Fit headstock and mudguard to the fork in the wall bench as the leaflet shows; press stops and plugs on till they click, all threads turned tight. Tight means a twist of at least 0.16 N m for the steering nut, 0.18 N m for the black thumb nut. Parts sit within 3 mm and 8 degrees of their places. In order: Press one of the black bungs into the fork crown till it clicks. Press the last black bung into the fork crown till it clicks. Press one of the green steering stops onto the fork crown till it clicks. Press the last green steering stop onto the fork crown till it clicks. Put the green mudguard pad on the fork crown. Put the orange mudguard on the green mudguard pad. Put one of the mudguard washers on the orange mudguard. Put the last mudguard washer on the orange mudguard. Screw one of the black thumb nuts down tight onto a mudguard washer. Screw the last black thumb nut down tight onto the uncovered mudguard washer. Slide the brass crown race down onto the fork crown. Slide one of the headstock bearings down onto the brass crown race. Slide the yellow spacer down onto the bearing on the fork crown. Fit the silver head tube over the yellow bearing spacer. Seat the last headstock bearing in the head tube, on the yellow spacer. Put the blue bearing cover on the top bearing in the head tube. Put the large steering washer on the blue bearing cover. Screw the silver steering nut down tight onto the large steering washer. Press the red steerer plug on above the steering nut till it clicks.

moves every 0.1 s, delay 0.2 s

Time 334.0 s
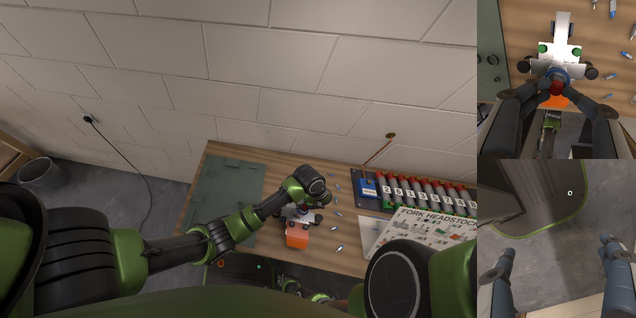C557 R553797228503600508537491593126t500425646i512574647m488574647e551655226 L572683309496600500598504480020t500520645i512483646m488483646e484647270

L495453481t500527500i500472500m500472500
L494461478t500521500i500477500m500478500
L495474482
Lm500493500
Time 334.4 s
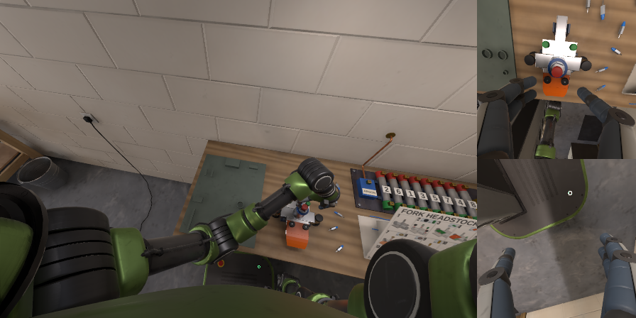C557 R553797228503600508537491593126t500425646i512574647m488574647e551655226 L571669305497600501598503480071t500545645i512457647m488457647e486646270

hold
hold
hold
hold
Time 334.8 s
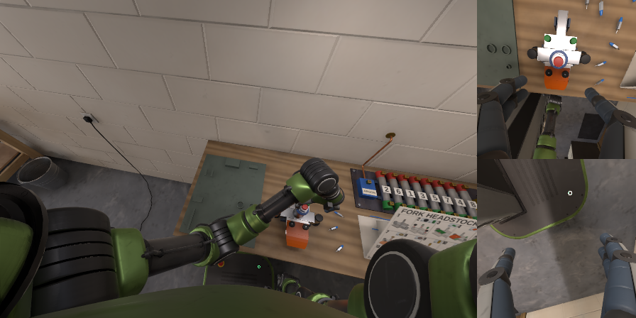C557 R553797229503600508537491593126t500425646i512574647m488574647e551655226 L570664302496600500598504480089t500554645i512447646m488447647e487646269

hold
hold
hold
hold
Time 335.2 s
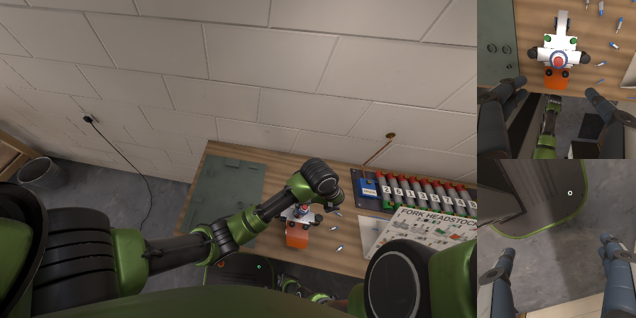C557 R553797228503600508537491593126t500425646i512574647m488574647e551655226 L570664302496600500598504480090t500554645i512447646m488447647e487646269

hold
hold
hold
hold
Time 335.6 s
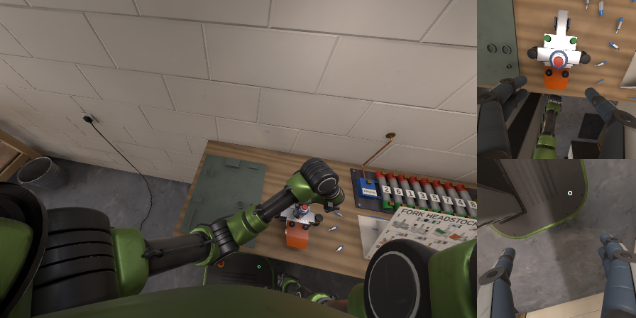C557 R553797228503600508537491593126t500425646i512574647m488574647e551655226 L570664302496600500598504480090t500554645i512447646m488447647e487646269

done
